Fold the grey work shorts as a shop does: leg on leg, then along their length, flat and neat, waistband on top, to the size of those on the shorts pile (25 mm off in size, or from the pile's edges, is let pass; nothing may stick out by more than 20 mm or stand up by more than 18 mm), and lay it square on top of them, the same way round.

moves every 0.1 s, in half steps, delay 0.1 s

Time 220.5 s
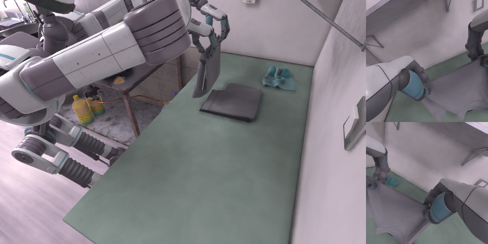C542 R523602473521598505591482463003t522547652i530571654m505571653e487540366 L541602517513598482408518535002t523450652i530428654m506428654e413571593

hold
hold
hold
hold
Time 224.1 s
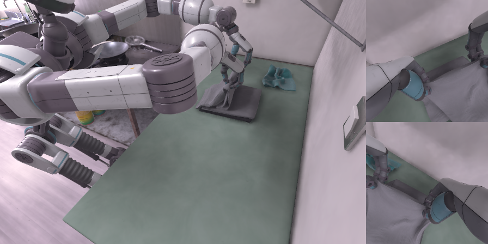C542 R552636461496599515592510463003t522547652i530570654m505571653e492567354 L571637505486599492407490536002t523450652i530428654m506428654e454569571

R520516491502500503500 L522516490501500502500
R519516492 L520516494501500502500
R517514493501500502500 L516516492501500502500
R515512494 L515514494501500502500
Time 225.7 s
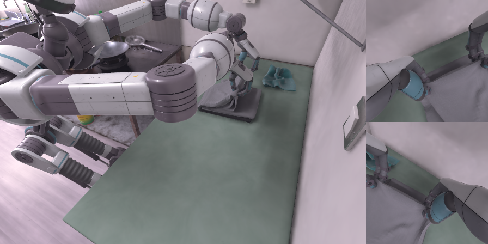C542 R560643458491598516592515463003t522547652i530570654m505571653e492572354 L579644502482598494408485535002t523450652i530428654m506428654e463572563

R527524489502502506500 L528524488503500505500
R528526488502500506500 L530526487503500505500e533504460
R530528487503500508500 L530528487502500506500t501486495
R531528486505500507500 L531528486503502508500
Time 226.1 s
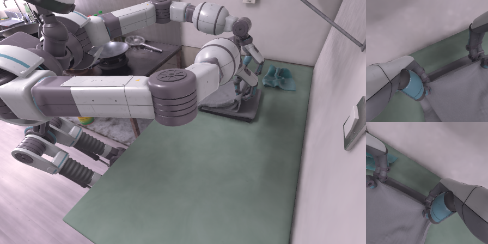C542 R565649456487598518591519463003t522547652i530570654m505571653e493576355 L584649499478597496408481535002t523451652i530428654m506428654e469574556

R529534485503502508500m501496499 L530534487505502507500
R530530487505502507500 L531528486505500507500
R528524488503500505500 L530524487505500507500
R523522487503500505500 L527524489503500505500
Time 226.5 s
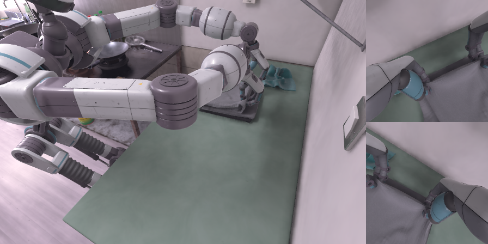C542 R571654454482596520589525463003t522547652i530570654m506570653e493580356 L590655497473596498410475535002t523451652i530428654m506428654e477578546

R519520489502500506500 L524520489503502505500
R519518492502502506500 L519516492
R514514495 L514514493502500503500
R508510494 L507510500
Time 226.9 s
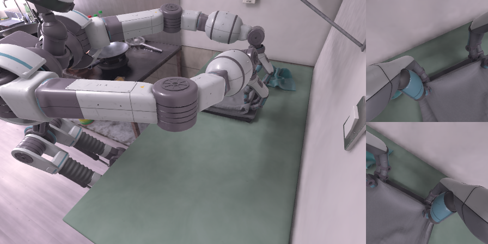C542 R575659452477595522588530463003t522547652i530570654m506570654e493583358 L595659494469595500411471536002t523451652i530428654m506428654e482581537

R503502498 L503502498
hold
hold
hold
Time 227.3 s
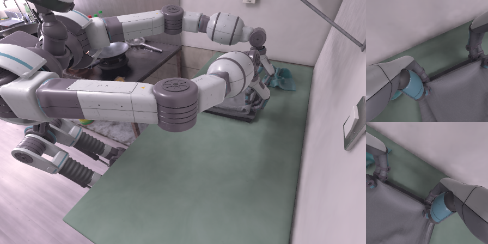C542 R576660451477595522588530463003t522547652i530570654m506570654e493584358 L596660494468595500411470535002t523451652i530428654m506428654e483582535

R502502496 L502500499
R505500494500498500500 L504500495
R506500491 L504500492499498498500
R508500490500498500500 L503500491499496498500
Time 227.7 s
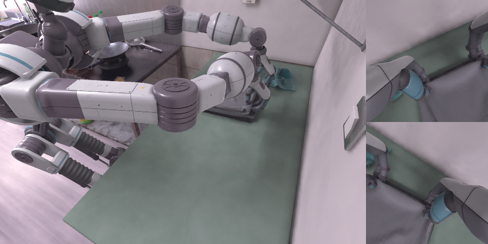C542 R577660450477595522588530464003t522547652i530570654m506570654e493584358 L596660494468595500411470535002t523451652i530428654m506428654e484582535

R508502490499496498500 L503502493499496498500
R509502492 L503502493499496498500
R507502493501498497500 L503504493
R505504494501498497500 L504506495499498498500
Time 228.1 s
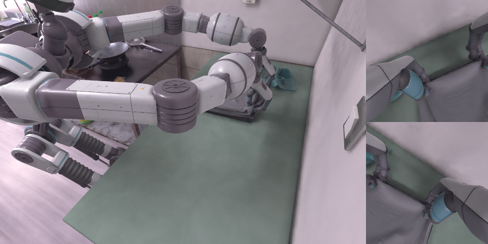C542 R579660449477595521589529465003t522547652i530570654m506570654e493584357 L597660492469595498410471533002t523451652i530428654m506428654e484582535

R504506495 L502508496
R505510497499498498500 L502510499499500498500
R503510498 L502510499499500498500
R502508499499500498500 L500510500e499496503
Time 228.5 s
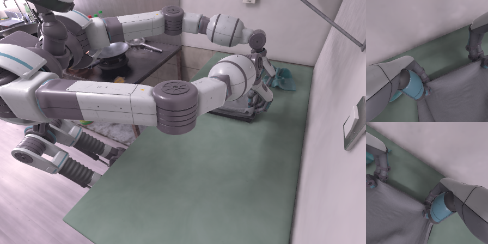C542 R579662448478595521590528466003t523547652i530570654m506570654e493585357 L597662492470595498409473532002t523451652i530428654m506428654e484583534

R502504499
hold
hold
hold
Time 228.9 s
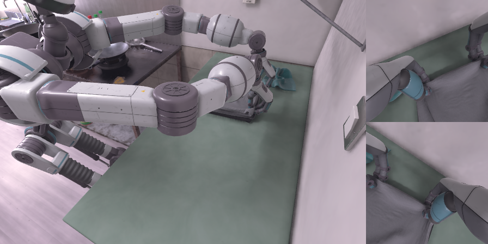C542 R580662448479596521590527466003t523547652i530570654m506570654e493586357 L597662491471596498409473532002t523451652i530428654m506428654e484582535

hold
Rt500510497i499493498m500498499 Lt500492497i499508498m500502499
Rt499501500i499500500m500502500 Lt499501500i499502499m500499500
Rt499494502i499504501m500505501 Lt499508501i500498500m500497500
Rt499494502i500505501 Lt499509502i500497501m500497501
Rt499494501m500504500 Lt499508502i500497501
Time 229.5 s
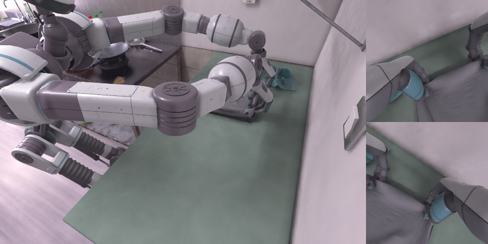C542 R580662448479596521590527466009t522544653i530573655m506573654e493586357 L597662491471596498409473532008t522455652i530426654m506426654e484582535

Rt499496500m500501500 Lt499506501
Rt500498500
Lt500503500
Rt500499500i500502500m500502500 L502498499t500502500i500498500m500498500
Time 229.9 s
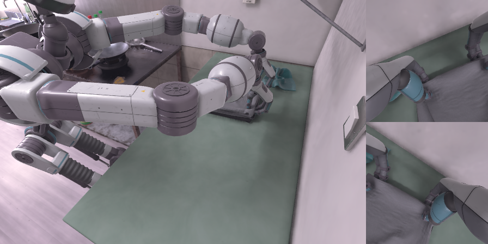C542 R580662447479596521590527466016t521539654i530576655m506576654e493586357 L597663492471596498409473532017t521462654i530424655m506424655e484582535

R502498499t500500499i500501500m500501500 Lt501499500i500499500m500499500
R503498498t500497500i500504500m500505500 L503498498t501502500i500496500m500496500
R503496498t500499500i500500499m500501500 L504498499t500499500i500500499m500499500
R504498499t500496500i500503499m500504500 L506498498t500503500i500496500m500496500
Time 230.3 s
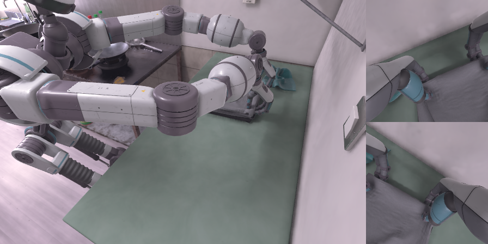C542 R580662447479596520590527466020t521538653i530578655m506578654e493586357 L598662491471596498409473532020t521463654i530421655m506422655e484582534

R504498499t500499500i500501500m500501500 L505498497t500500499i500500499m500499500
R506498498t500496500i500505500m500504500 L505498497t500504500i500496500m500496500
R507498495t500499500i500502500m500501500 L505496497t500501500i501500500m500499500
R507496495t500495500i500504500m500504500 L507496495t500504500i500496500m500496499
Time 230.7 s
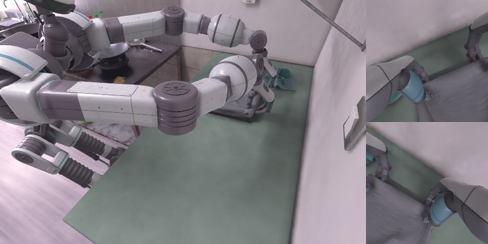C542 R581661447479596520590527466027t521535653i530582654m506582654e493586357 L599662491470596497409473532026t521465653i530419654m506419655e485583532

R507496495t501499500i500501500m500501500 L508496497t500501500i500499500m500499500
R508496497t501496500i500504500m500504500 L508496497t500504500i500495500m500496500
R506496498t500499500i500501500m500501500 L506494498t500501500i500499500m500499500
R506494498t500495500i500504500m500504500 L508494497t500505500i500496500m500496500
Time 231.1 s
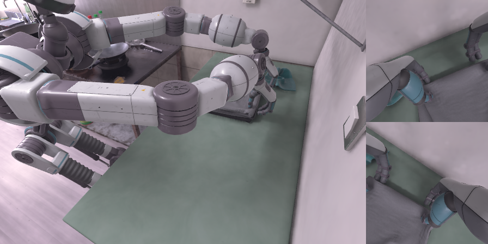C542 R583661446479596521590527466032t522532653i530584654m506584654e493586357 L600661490470596497409473532031t521468653i530416655m506416655e486583531

R508492497t500499500i500501500m500501500 L508492497t500501500i500499500m500499500
R509490496t500496500i500504500m500504500 L508490494t500504500i500496500m500496500
R507488495t500494500i500506500m500507500 L507488495t500506500i500494500m500494500
R505484497t500493500i500507500 L506484498t501507500i500493500m500493500
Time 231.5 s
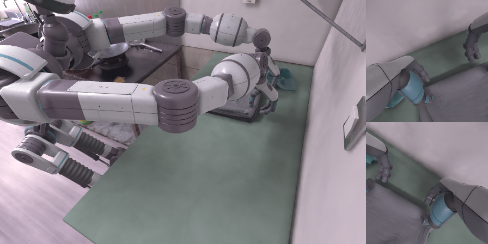C542 R584659446479596520590527466038t521529653i530587655m506587655e493585358 L602659489470595497409473532037t521471653i530413655m506413654e487583529

R503478498 L504478499
R503470501498500494500 L503468501498500494500
R500462500496500491500 L498464501498500489500
R497456502497500488500 L495458503497500488500t500501500
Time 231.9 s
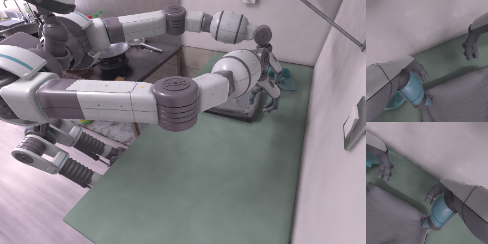C542 R585654445481596520591525466050t521523653i530593655m506593655e493583358 L603654489473596497409475532049t522476653i530407655m506407655e487581529

R493454505497500488500 L492456503495500489500e478470539
R491458504495500489500 L492458503495500489500e477474540
R492464503496500491500 L491464504495500489500e477478540
R492482503497500495500 L492480503e486494526
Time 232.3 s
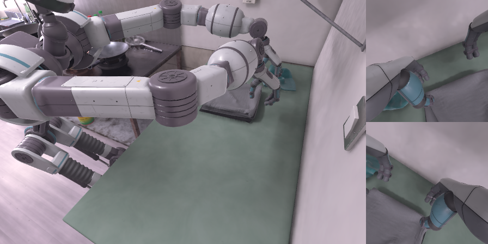C542 R583645446490598517592515465050t521523653i530593655m506593655e493576355 L601645490482598494407485533049t522477653i530407655m506407655e481575539

Le497498509
hold
R503500498
hold
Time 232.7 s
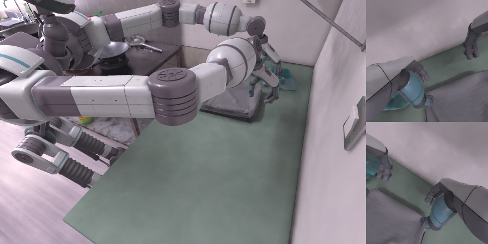C542 R583644446491598516593514465050t521523653i530593655m506593655e493575354 L601644490483598493407486533049t522477653i530407655m506407655e480575541

hold
R495496489502496499500 L494496502
R490494478501492497500 L489494505503502501500t500499500i500501500m500501500
R486492466501490497500 L481492508504502499500t500496500i500502500
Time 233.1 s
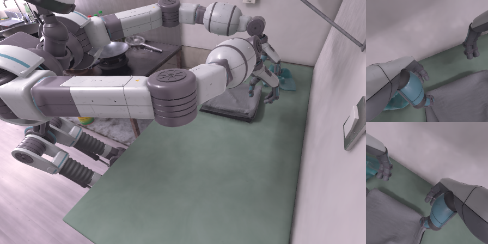C542 R583643445491598516593514467050t521523653i530593655m506593655e493575353 L600644490483598493407486533049t522477653i530407655m506407655e480574541

R482492464502488499500i500499500 L478490507504502499500t500498500i500501500
R481492457502486499500 L475490510504504499500t500498500i500501500m500501500
R478492454502486499500e483488439 L473490511504504499500t500493499i500505499m500503499
R476494451501484497500 L471492515504504499500t500499500i500502500m500503500
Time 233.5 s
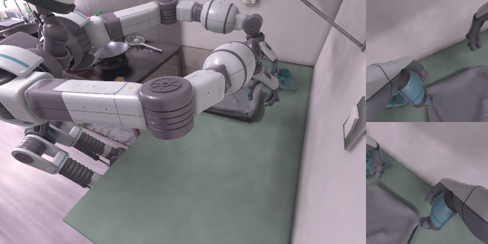C542 R579642437491598516596512475050t521523653i530593655m506593655e490574343 L596642492483599497408485535046t522475653i530408655m506408654e477572545

R474492448501482497500t500501500 L469490514506504501500t500496500i500503500m500502500
R472494444501480497500m500499500 L464490515507504500500t500501501i500499501
R472496441502480499500 L463488513507504500500t500499500i500503500m500503500e476478529
R471500440505480497500 L460490515507506500500t500497500m500502500e474478530
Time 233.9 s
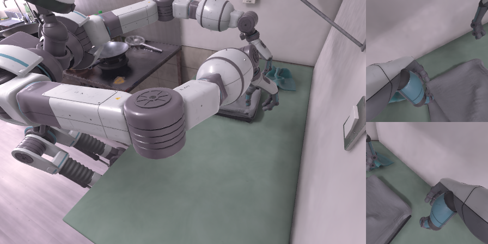C542 R574640426492599515599510488049t521523653i530593655m506593655e485572328 L589640495484599502408484537040t522471653i530411655m506411654e473570551

R469502441510478493500 L461488517506506501500t500499500i500502500m500501500
R468504439513476491500 L459492518504504499500t500498500i500502500m500503500
R467510440514476493500 L459492518503504501500t500497499i500502500m500502500
R465512442514478493500 L459492518500506500500t499499500i500501500m500501500
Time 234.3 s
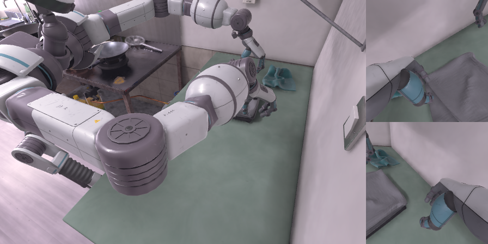C542 R568641414494598520600505504049t521523653i530593655m506592655e477575311 L581638499485599507409484539035t522470653i530414655m506414654e467566558

R464514444513478491500 L461492517500506500500t499497500i500504500m500503500
R464516447513478491500 L460496520499504498500t500499500i500501500m500501500e466494533
R463518450513478491500 L462494519499504498500t501493499i500505499m500503500
R466520453513478494500 L464494518t500499500i500502500
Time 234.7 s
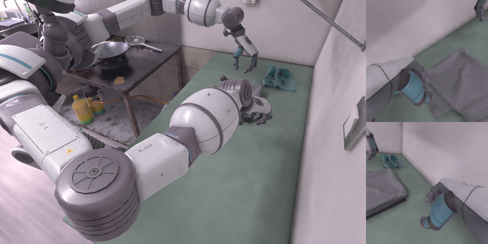C542 R561644403497596528598497520049t521523653i530593655m506592655e465580295 L573637503486599507411485542030t521467653i530417655m506416654e460566565

R468520457513480494500e450514452 L466496518498504501500t500501500i500501500m500501500
R471520461510482493500 L468498517498504501500t500498500i500502500m500501500
R472522466510484493500 L471500515500504500500t500501500i500501500
R474520472509484496500 L473498514500504500500i500499500
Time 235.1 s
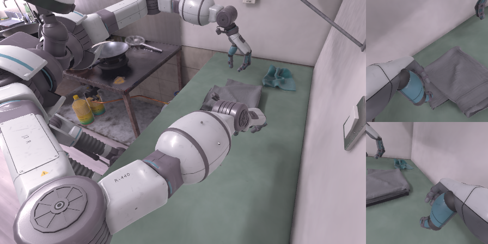C542 R554647395498594535594490533049t521523653i530593655m506592655e454584284 L566636506487599507412485545026t522465653i530419654m506417654e454566571

R478520474509486496500 L475498510t500497500i500502500m500502500
R483516478507488495500 L480498509500502500500t500500501i500500501m500501500
R483516482505490497500 L486500507499502498500t500497500i500503500m500504500
R490508490 L492500506t500495499i500504499
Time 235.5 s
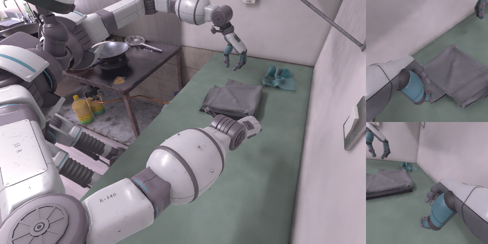C542 R550651390498592540590484540049t521523653i530593655m506592655e447588278 L561636508488599507413486547024t522464653i530420655m506419654e449567574

Lt500499500i500502500m500501500
Lt500499500i500501500
Lt500494498i500504499m500502499
L502500499t499500500i500499500m500501500
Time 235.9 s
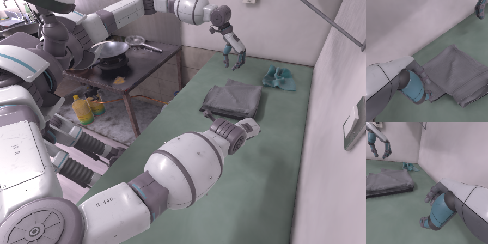C542 R549652389498591540589484542048t521523653i530593655m506592655e445589277 L561636508488599506413486547019t522462653i530423655m506421654e448567576

L511500495i500499500
L523502491499498498500i500498501m500500501
L534506486t501500500i500501500e527498479
L540508485498496497500t501495499i500504499m500502499e526494478
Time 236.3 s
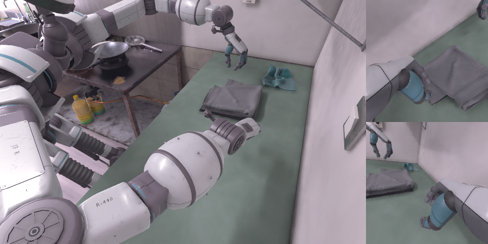C542 R549652389497591540590484542048t521523653i530593655m506592655e446588277 L565636507488599506412487546018t521461653i530423655m506422655e451567573

L548510482498496494500t500499500i500501500m500501500
L551516482498496494500t500496499i500502499m500502499
L556516479498496494500t499502501i500499501m500500501
L556522479497496492500t500500501m500501500
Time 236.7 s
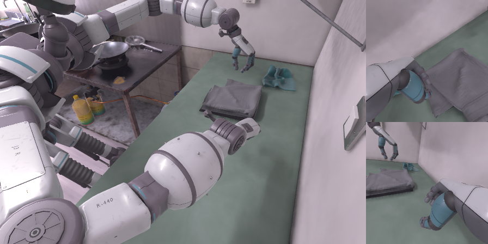C542 R549652389498591540590484542048t521523653i530593655m506592655e446589277 L574638504491600504411490544013t522458652i530425654m506423654e456567569

L556524476497496492500t501495499i500503499m500502499
L556528476497496492500t500499500i500501500m500502500e538514464
Re500496500 L555530474497496492500t500495499i500504499m500502500e536512461
L554532476498496494500t499503501i500498501m500500501e536518461
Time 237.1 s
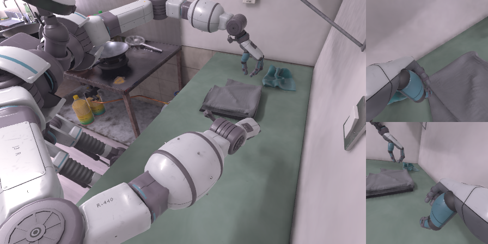C542 R549652389497592540590484542048t521523653i530593655m506592655e446589277 L587645498495600502409495542010t522456652i530426654m506425654e466571560

L552530477497496492500t500499500i500501500e535516462
L543544481t500503501i500498501
L531540489499498496500
L517538493498498497500
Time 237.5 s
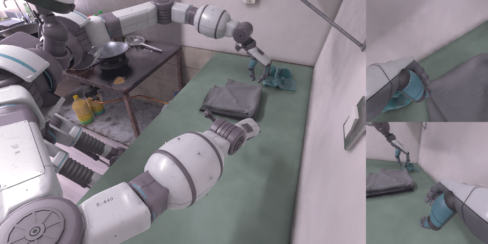C542 R549652389497591540590484542048t521523653i530593655m506592655e446588277 L595650494498600500408498540011t521457653i530426655m506425655e471574554

L506534498
L500530500
L500522500
L500518500
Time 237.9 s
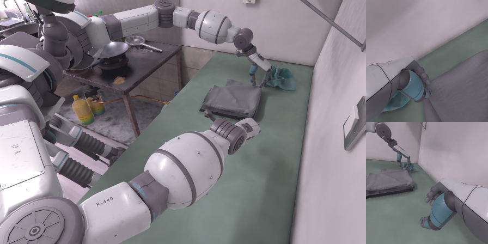C542 R549652389497591540590484542048t521523653i530593655m506592655e446588277 L597657494499600500408500539012t521458653i530425655m506425655e473579552

L500514500
L500510500
L500508500
L500508500
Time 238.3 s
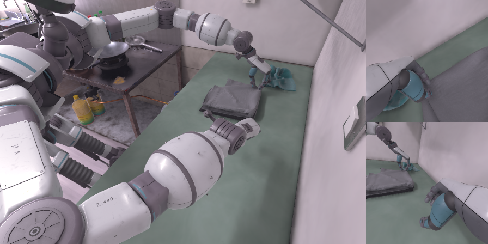C542 R549652389497591540590484542048t521523653i530593655m506592655e446588277 L597660494499600500408500539012t521458653i530425655m506425655e473580552

L500506500
hold
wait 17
L500504500
L500506500
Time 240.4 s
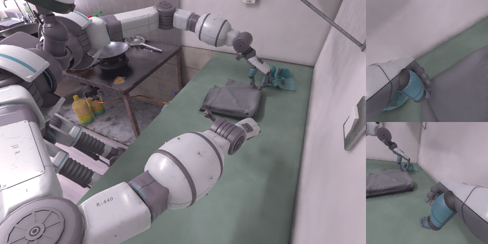C542 R549652389497591540590484542048t521523653i530593655m506592655e446588277 L597661494500600500408500539012t521458653i530425655m506425655e473581552

L500508500
L500506500
hold
hold
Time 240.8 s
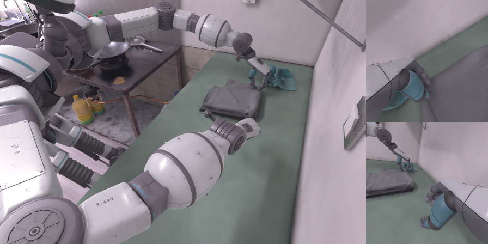C542 R549652389497591540590484542048t521523653i530593655m506592655e446588277 L597662494500600500408500539012t521458653i530425655m506425655e473581551

Lt500501500
Li500501500
hold
Li500501499
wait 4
Li500499500
hold
hold
L500504500i500500501
L500506500e503496498
hold
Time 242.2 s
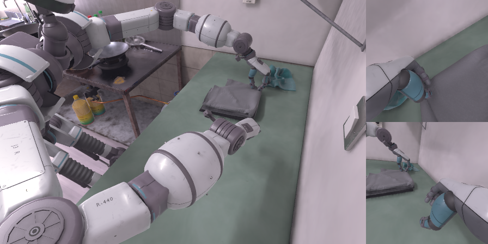C542 R549652389497591540590484542048t521523653i530593655m506592655e446588277 L597662494500600500408500539013t521458653i530425654m506425655e473581551

hold
L501496502
L501490502
L500478500
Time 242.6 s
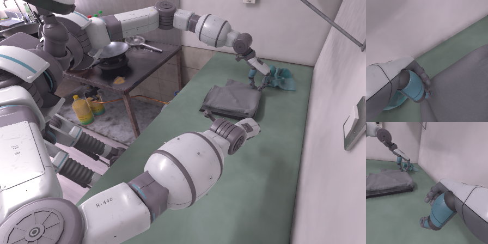C542 R549652389498591540590484542048t521523653i530593655m506592655e446589277 L597662494500600500408500539012t521458653i530426655m506425655e473580551

L499470498
L495466489
L489468476
L482472464e497472499
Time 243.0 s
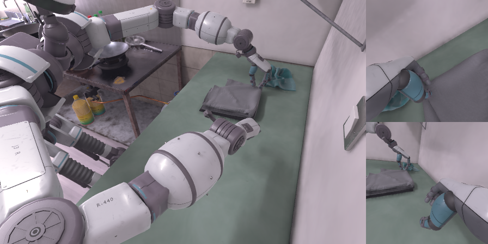C542 R549652389497591540590484542048t521523653i530593655m506592655e446589277 L596657493500600500408500539013t521459653i530425655m506425655e473578552

L480476456
L475482442
L468494435
L465494424e506484491
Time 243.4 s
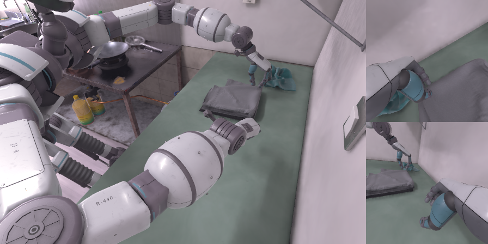C542 R549652389497591540590484542048t521523653i530593655m506592655e446588277 L592652484500600500408500539013t521459653i530425655m506425655e473574552

L464496418e510476483
L461498415
L461492415
L460500421
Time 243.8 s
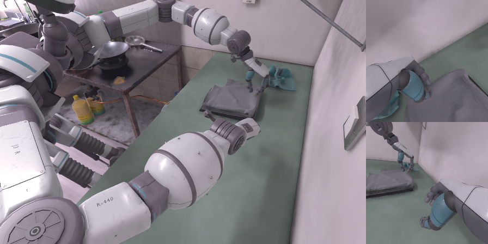C542 R549651389498591540589484542048t521523653i530593655m506592655e446588277 L585650468500600500408500539013t521459653i530425655m506425655e474570549

L465500424e516488474
L469504434
L472510441
L477514453
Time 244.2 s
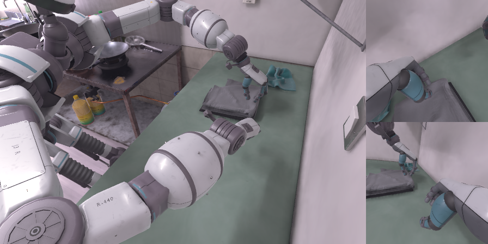C542 R549652389497591540590484542048t521523653i530593655m506592655e446589277 L577651451500600500408500539013t521459653i530425655m506425655e478568543

L482516464
L491512480
hold
hold
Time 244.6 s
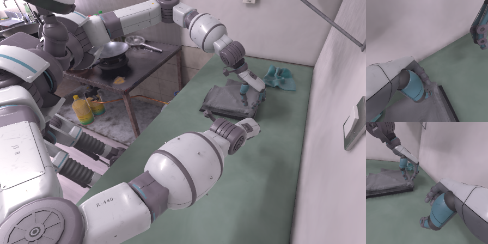C542 R549652389497591540590484542048t521523653i530593655m506592655e446589277 L574654445500600500408500539013t521459653i530425655m506425655e479569541

hold
L500510500
L500522500
L500528500e504508495
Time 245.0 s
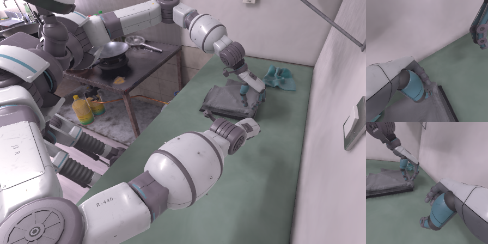C542 R549652389497591540590484542048t521523653i530593655m506592655e446588277 L574655445500600500408500539013t521459653i530425655m506425655e480570541

L500524500
L499520498
L497520499
L500516500
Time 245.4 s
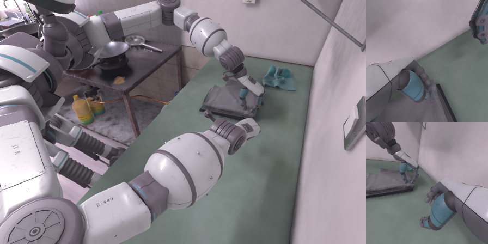C542 R549652389497591540590484542048t521523653i530593655m506592655e446588277 L574660445500600500408500539013t521459653i530425655m506425655e480572540

L501514502
L500512500
L500510500
hold
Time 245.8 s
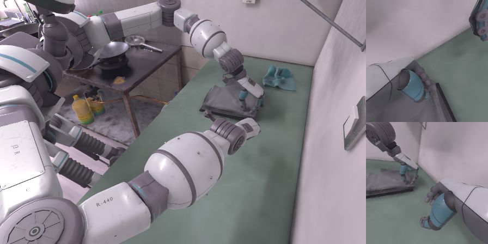C542 R549652389497591540590484542048t521523653i530593655m506592655e446588277 L574661445500600500408500539012t521459653i530426655m506425654e480573540

Li500499499
hold
hold
hold
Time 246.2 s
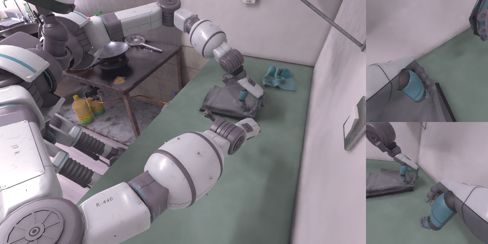C542 R549652389497591540590484542048t521523653i530593655m506592655e446588277 L574662445500600500408500539013t521459653i530426654m506425654e480573540

L498506501t500499500i500499501
hold
L500500500
L500492500
L500480500t500501500
L498472501e497478502
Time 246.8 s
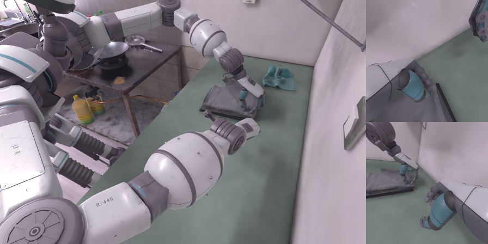C542 R549652389497591540590484542048t521523653i530593655m506592655e446588277 L574660445500600500408500539012t522458653i530425655m506425655e480573541

L492468506
L482468510i500501500
L471476515
L466476518
